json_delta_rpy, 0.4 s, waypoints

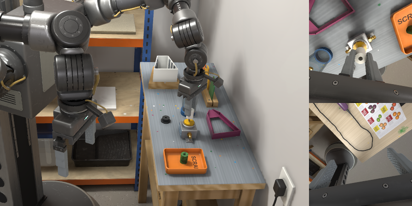R 452 -451 292, 0 0 -100, 0 -100 0, 110. L 573 101 101, 4 -2 -100, -28 -96 0, 22. Base. Camera 829 -1091 926, -26 79 -55, 93 35 7

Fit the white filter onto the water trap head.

{"right": {"position": {"x": -0.1, "y": 0.0, "z": 0.0}}, "left": {"position": {"x": 0.0, "y": 0.3, "z": -10.9}, "rotation": {"roll": 0.0, "pitch": -0.1, "yaw": 0.0}, "grip": 0.15}}
